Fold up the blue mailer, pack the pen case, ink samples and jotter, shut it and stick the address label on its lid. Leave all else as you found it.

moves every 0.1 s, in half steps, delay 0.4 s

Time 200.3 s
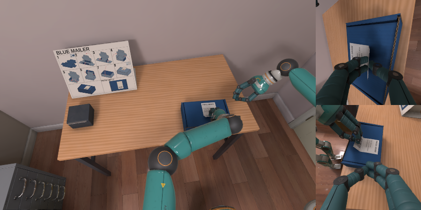C559 R590681364439579491474491596000t500494644i512503646m488503646e651639299 L559696346497582557503557418000t500507645i512493645m488493646e496636277

R401532492504482495500
R404532492504484495500
R410536491503484497500
R420542492503486497500
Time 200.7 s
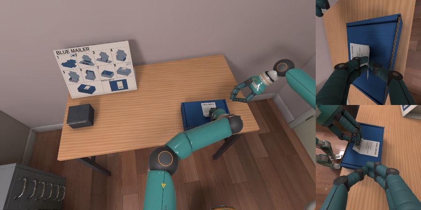C559 R584683363440579489471490595000t500494644i512503646m488503646e650640300 L559695346497582557502557418000t500507645i512493645m488494646e496636277

R451546495e466514515
R483544499501498498500e486514504
R500536500500500500500e496516499
R503528500
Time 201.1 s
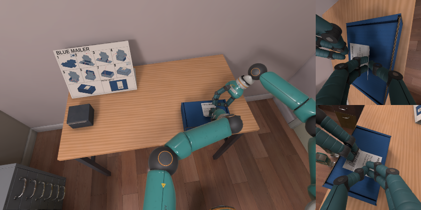C559 R564691362444581484459489590000t500494644i512503646m488503646e638645307 L559696346497582557502557418000t500507645i512493645m488493646e496636277

R504528498
R505528497t500502500
hold
hold
